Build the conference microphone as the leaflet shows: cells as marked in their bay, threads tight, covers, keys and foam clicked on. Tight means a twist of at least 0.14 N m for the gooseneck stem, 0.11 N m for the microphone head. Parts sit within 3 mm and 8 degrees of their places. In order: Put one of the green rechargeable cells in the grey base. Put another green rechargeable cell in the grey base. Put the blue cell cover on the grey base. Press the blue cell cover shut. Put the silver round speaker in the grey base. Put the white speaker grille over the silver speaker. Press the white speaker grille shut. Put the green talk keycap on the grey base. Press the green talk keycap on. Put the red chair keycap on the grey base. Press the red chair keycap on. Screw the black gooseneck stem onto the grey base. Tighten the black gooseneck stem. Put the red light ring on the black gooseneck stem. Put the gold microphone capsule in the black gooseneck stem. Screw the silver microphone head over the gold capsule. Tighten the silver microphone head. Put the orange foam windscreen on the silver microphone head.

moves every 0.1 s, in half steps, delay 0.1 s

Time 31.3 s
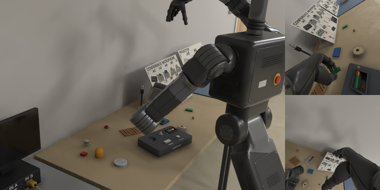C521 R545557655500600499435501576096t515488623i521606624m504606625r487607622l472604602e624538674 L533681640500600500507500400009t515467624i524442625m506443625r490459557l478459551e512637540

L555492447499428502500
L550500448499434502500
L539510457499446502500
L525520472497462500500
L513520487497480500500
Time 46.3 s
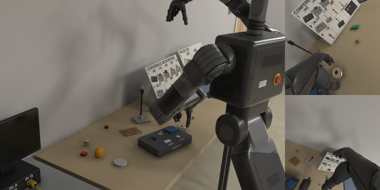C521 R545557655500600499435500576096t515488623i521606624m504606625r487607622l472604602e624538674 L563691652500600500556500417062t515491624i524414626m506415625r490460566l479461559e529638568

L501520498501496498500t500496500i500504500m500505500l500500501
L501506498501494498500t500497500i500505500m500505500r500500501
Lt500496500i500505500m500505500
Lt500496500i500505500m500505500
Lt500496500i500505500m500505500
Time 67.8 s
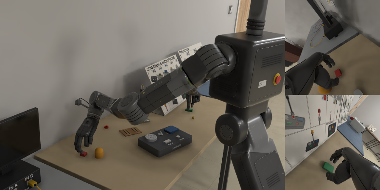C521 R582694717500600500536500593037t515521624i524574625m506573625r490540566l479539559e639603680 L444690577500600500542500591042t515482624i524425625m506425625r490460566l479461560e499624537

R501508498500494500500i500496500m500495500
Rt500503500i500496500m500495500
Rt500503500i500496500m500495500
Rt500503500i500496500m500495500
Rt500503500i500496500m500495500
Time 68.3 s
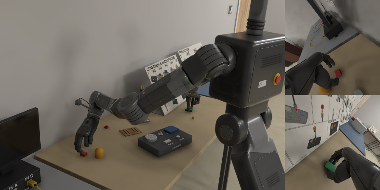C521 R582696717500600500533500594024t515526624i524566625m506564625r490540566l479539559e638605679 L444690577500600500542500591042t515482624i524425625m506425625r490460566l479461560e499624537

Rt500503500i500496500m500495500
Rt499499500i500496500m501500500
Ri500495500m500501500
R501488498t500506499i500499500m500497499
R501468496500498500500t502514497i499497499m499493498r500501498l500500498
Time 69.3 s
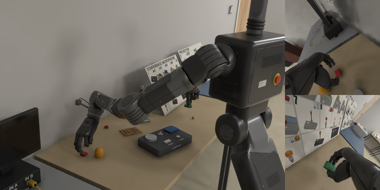C521 R577684705500600500520500598019t516528624i524562625m507561625r491540562l480539556e642599682 L444690577500600500542500591042t515482624i524425625m506425625r490460566l479461560e499624537

R459458382498470499500
R459460382498470499500i498492498r500500497l500500498
R460464381500470500500
R458468377499468502500e446498490
R459474378499470502500r500501498l500501499e437500486
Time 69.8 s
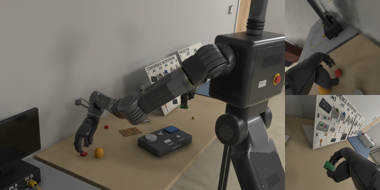C521 R566674675500600501494499600019t516528624i523562625m507561626r491540558l479539553e635597681 L444690577500600500542500591042t515482624i524425625m506425625r490460566l479461560e499624537

R459480378498470499500
R459486375498470499500
R458494377498470499500r499501499l500501499
R459500375500470500500e405500455
R459506375500470500500e404500447
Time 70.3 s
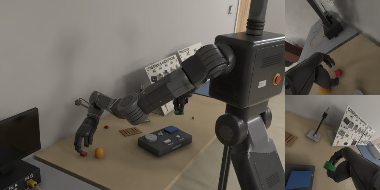C521 R554671640501600500465500594019t516528624i523562625m507561625r490541556l478541551e612599673 L444690577500600500542500591042t515482624i524425625m506425625r490460566l479461560e499624537

R459510378499470502500r500502499l500501499
R458516377497468500500
R459518378500468500500e435538427
R461520382500470500500e460566425
R467524391499474502500e483586425
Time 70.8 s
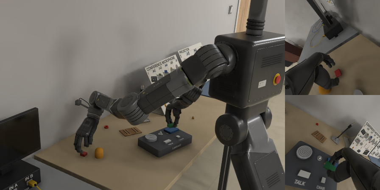C521 R543675610501600500442500581019t516528624i523562625m507561625r490543555l478542550e595607656 L444690577500600500542500591042t515482624i524425625m506425625r490460566l479461560e499624537

R474528418499478502500e500582436
R483532448499486502500e509564453
R492524475500492503500e511540473 L502496501
R499512492e507520488
R503502500
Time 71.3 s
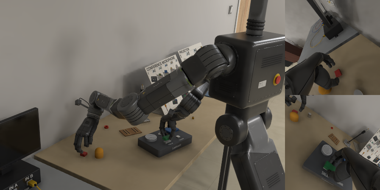C521 R539682597500600500432500574019t516528624i523562625m507561625r490543555l478542550e596620645 L444690577500600500542500591042t515482624i524425625m506425625r490460566l479461560e499624538

hold
hold
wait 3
R504500501
hold
hold
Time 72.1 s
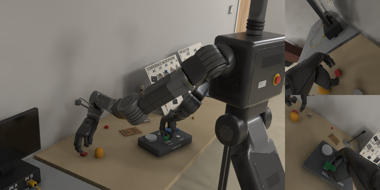C521 R539682597500600500433500574019t516528624i523562625m507561625r490543555l478542550e596621646 L444690577500600500542500591042t515482624i524425625m506425625r490460566l479461560e499624538

hold
R503500497512494502500e494506485
R502504494524488502500
R503508493527490504500e468488469
R502508494522496505500e466480472
R503506497513498503500
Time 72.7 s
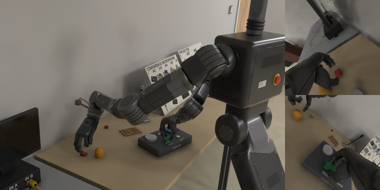C521 R539684597498599514429488569019t516528624i523562625m507561625r490543555l478542550e591619641 L444690577500600500542500591042t515482624i524425625m506425625r490460566l479461560e499624538

R503504500
R505502504
R503500505
R502498507497500500500
R501498508494500501500
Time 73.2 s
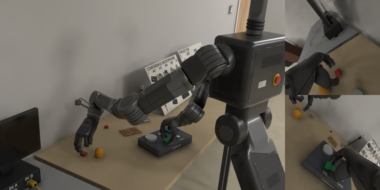C521 R539685597497598518428485568019t516528624i523562625m507561626r490543555l478542550e591619640 L444690577500600500542500591042t515482624i524425625m506425625r490460566l479461560e499624538

R501500508485500496500e522510520
R501502508477500494500e534518528
R502504507478502495500e535520523
R502504501484500497500
Re513510503
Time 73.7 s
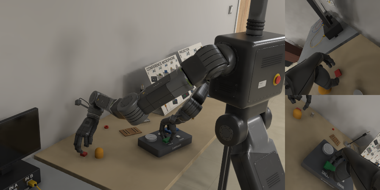C521 R539685598500600504428497570019t516528624i523562625m507561625r490543555l478542550e597622646 L444690577500600500542500591042t515482624i524425625m506425625r490460566l479461560e499624538

R501498498497500500500
hold
R503498500
hold
R503500500500498500500t500509498i500496499m499495498
R503498500500496500500t500499500i500499500m500499500
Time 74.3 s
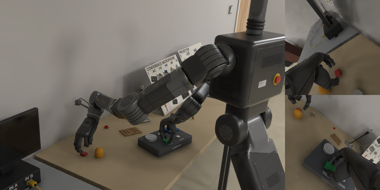C521 R539686598501600502428499569019t516527624i523562625m506561625r490543555l478542550e598622646 L444690577500600500542500591042t515482624i524425625m506425625r490460566l479461560e499624538

R503498500500496500500i500501500m500501500
Rt500499500i500502500m500502500
Rt500499500i500502500m500502500
Rt500498500i500503500m500503500
R503490500t500495500i500506500m500508500r500498504l500499503e506508499
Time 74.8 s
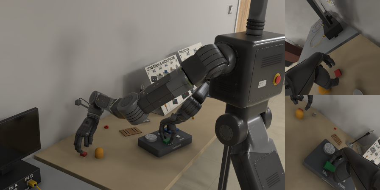C521 R539686598501600502427500568024t516525624i523565626m506564626r490543555l478542550e598622646 L444690577500600500542500591042t515482624i524425625m506425625r490460566l479461560e499624538

R505478497497504500500t500497500e508510499
R514476488t499499500r500498507l501498506
R528484474497504500500l501499503
R531498471r500500504l501498503e493504489
R519510482r500500502l501499503e493502492
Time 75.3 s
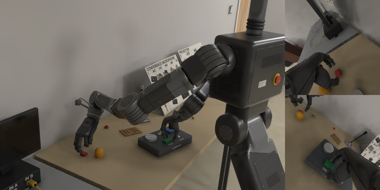C521 R543683594501600500429501570034t515522624i524570626m506571626r490541563l479539556e599624645 L444690577500600500542500591042t515482624i524425625m506425625r490460566l479461560e499624538

R507516495r500500502e495498496
R503518500r500500502e497500497
R503522500l500500501e498502496
Ri501502500
R506510499
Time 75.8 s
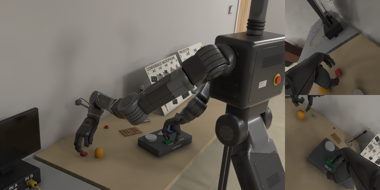C521 R543684594499600501429499570032t515522624i523569625m506569624r490541566l479539559e598623645 L444690577500600500542500591042t515482624i524425625m506425625r490460566l479461560e499624538

R507494498498498496500i501503501e506506499
R495486506i501503501m500502501e509506505
R478486524e508502509
R475496528i500499500e505496509
R485506519m500499500e502498504
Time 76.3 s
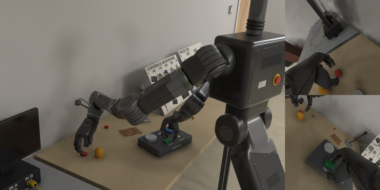C521 R540683597501600500428501570034t515522624i524572625m506572626r490541566l479539559e599624646 L444690577500600500542500591042t515482624i524425625m506425625r490460566l479461560e499624538

R496514505499502502500e500500497
R503520500500504500500e496502492
R504516498t500505500i500495500m500494500e495500493
R503508500500498500500
Rt500505500i500495500m500494500
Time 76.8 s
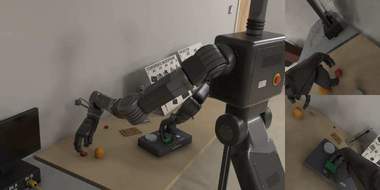C521 R539686597501600500429501571028t515525624i524568625m506568626r490541566l479539559e599624645 L444690577500600500542500591042t515482624i524425625m506425625r490460566l479461560e499624538

Rt500504500i499500500m500494500
Rt500504500m500499500
Rt500504500m500500499
Rt501506498i500495499m500494497r500500499
Rt501513496i499491498m500489496r500500497l500501498
R503496500t502519493i499488497m499486495l501500497
R503492500r500500497l501500497
